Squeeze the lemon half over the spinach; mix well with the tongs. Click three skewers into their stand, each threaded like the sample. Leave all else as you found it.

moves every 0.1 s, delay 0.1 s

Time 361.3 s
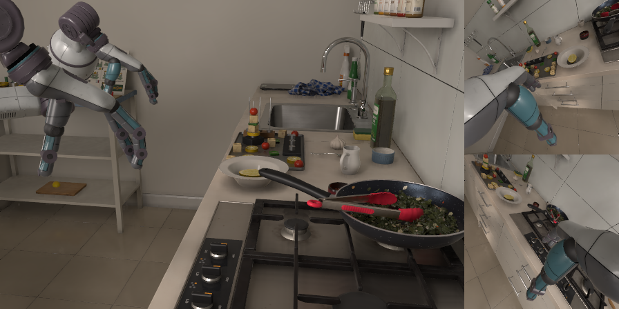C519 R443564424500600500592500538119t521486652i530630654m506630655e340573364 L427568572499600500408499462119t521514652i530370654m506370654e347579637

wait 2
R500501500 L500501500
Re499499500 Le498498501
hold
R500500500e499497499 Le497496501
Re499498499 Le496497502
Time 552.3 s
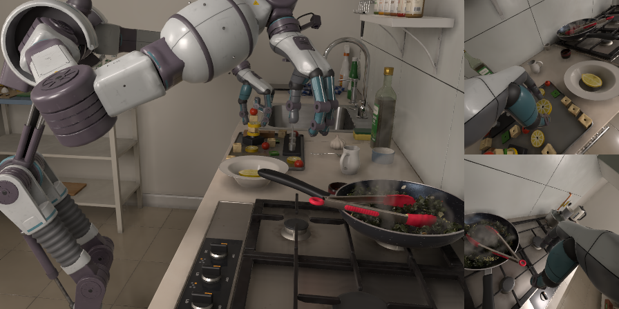C519 R538556461496600498539500408076t521510653i530606655m505606655e432544443 L526587605492598485409499542026t521475653i523414655m509445579e459539731

L541476534499509500500e495488508
L541476534500508500500
L540477534500508500500
L539478533500508499500
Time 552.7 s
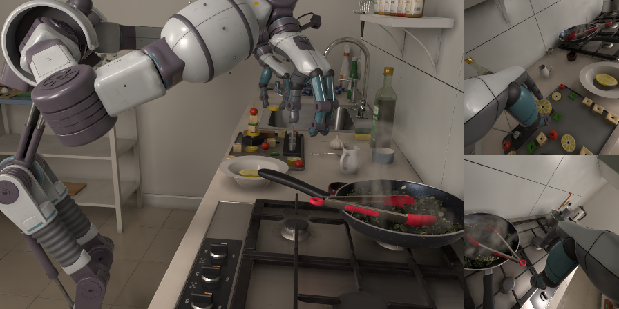C519 R538556461496600498539500408076t521510653i530606655m505606655e432544443 L541578617490598485415499552026t521475653i523414655m509445579e458535733

L535486529500507499500
L528495523500506500500e505499494
L517504515500504500500
L508507508
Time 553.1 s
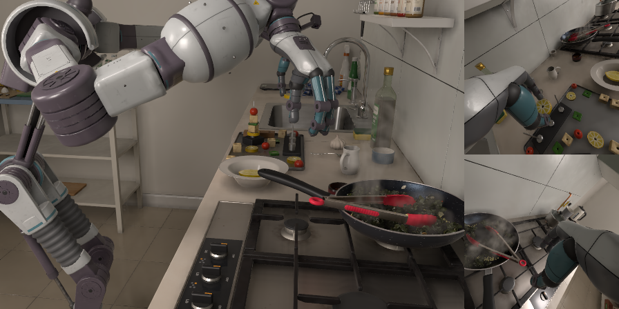C519 R538556461496600498539500408076t521510653i530606655m505606655e432544443 L557572630488598486421500562026t521475653i523414655m509445579e459534731

L502507502
Lt502492499i501506499m500499499
L500500500t501495500i500503500m500500501
Li500504499m500500502
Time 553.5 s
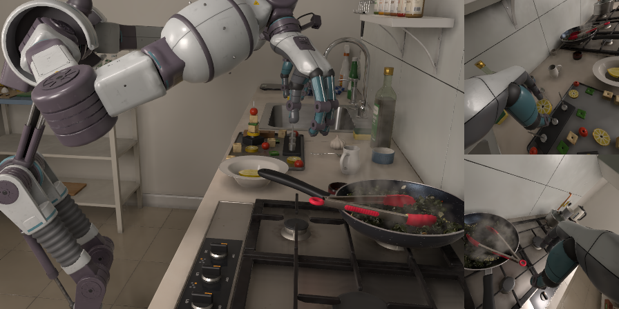C519 R538556461496600498539500408076t521510653i530606655m505606655e432544443 L558574631489598486422500562026t521475653i523414655m509444579e459535731

Li500504499m500501503
L501503500m500501503
L501507500
L501511500
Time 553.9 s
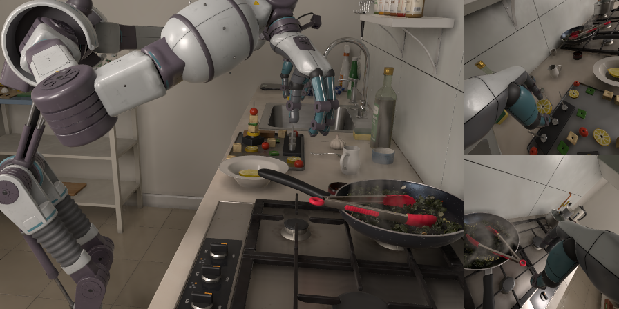C519 R538556461496600498539500408076t521510653i530606655m505606655e432544443 L558575632489598486422500562026t521475654i522413655m509445582e459536731

L501516500
L501527499
L500539499e498516499
L500547500e498519499
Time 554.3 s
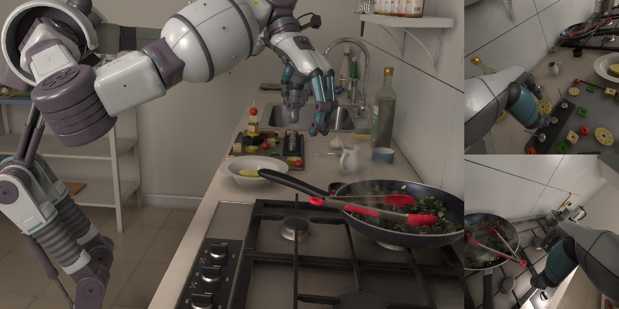C519 R538556461496600498539500408076t521510653i530606655m505606655e432544443 L558582631489598486422500562026t521475654i522413655m509446583e459539730

L500548501e497521499
L500548500e498522498
L500540500t500496499i500503499
L499526500t500499500i500501500
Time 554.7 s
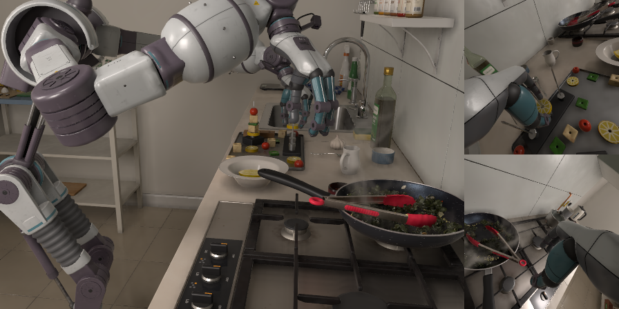C519 R538556461496600498539500408076t521510653i530606655m505606655e432544443 L558604631489598486422500562026t522475654i522413655m509446583e458550729

L500512500500500500500t500501500i500499500
hold
L500502500t500501500i500499500
Lt500501500i500499500
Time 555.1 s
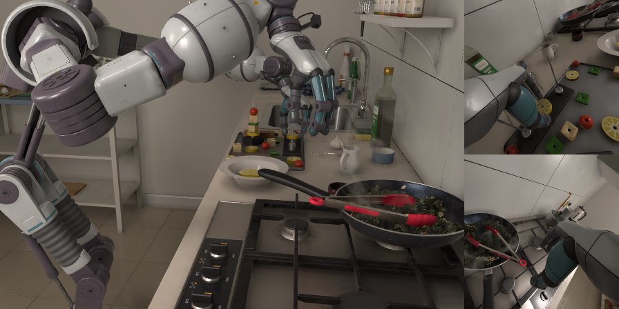C519 R538556461496600498539500408076t521510653i530606655m505606655e432544443 L558609631489598486422500562028t521476654i522411655m509446583e458551729

Lt500503500i499497500
Lt500504500i499495500m500500503
Lt500502500m500500506
L499499500m500500507
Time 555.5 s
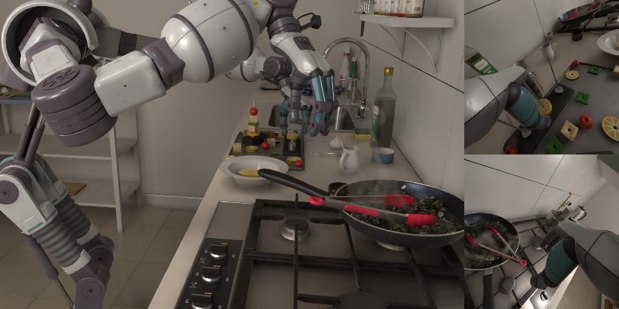C519 R538556461496600498539500408076t521510653i530606655m505606655e432544443 L558609632489598486422500562033t521479654i522408655m509446585e458551729

L499493500t500499500m500500506
L500485500
L501471500m500500502
L500459500e503479502
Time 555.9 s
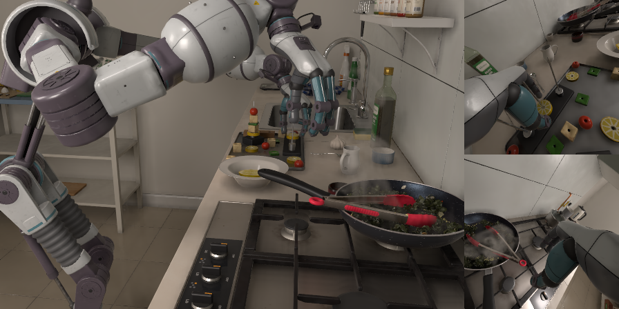C519 R538556461496600498539500408076t521510653i530606655m505606655e432544443 L558605632489598486422500562033t521479654i521406655m509446592e458549730

L499449499e503473502
L498447499e503473502
L493456498501500500500
L486470496501499500500
